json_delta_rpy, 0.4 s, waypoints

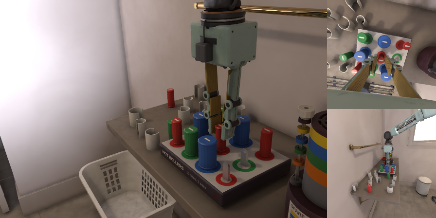R 1051 -273 108, 0 0 -100, 5 -100 0, 34. Camera 635 -748 439, 44 80 -41, 86 -51 -7

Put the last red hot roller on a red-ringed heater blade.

{"arm": {"position": {"x": -0.4, "y": 0.2, "z": -1.0}, "rotation": {"roll": 0.2, "pitch": 0.0, "yaw": 0.8}, "grip": 0.23}}
